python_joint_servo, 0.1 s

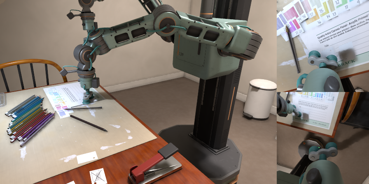R joints 149 16 25 91 34 -56 136, 573 -220 192, 4 13 -99, 47 -88 -10, 40. L joints 112 -19 24 48 34 -59 138, 670 -1 3, 3 2 -100, -61 -79 -3, 40. Torso joints 463. Camera 894 777 381, -47 -79 -40, -86 51 0
right.servo_j([2.600, 0.275, 0.440, 1.585, 0.602, -0.970, 2.373])
right.gripper.move(0.040)
left.servo_j([1.959, -0.333, 0.420, 0.831, 0.599, -1.022, 2.414])
left.gripper.move(0.040)
torso.move(0.463)

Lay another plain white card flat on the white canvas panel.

right.servo_j([2.601, 0.274, 0.440, 1.586, 0.602, -0.970, 2.374])
left.servo_j([2.025, -0.304, 0.460, 0.903, 0.602, -0.979, 2.394])
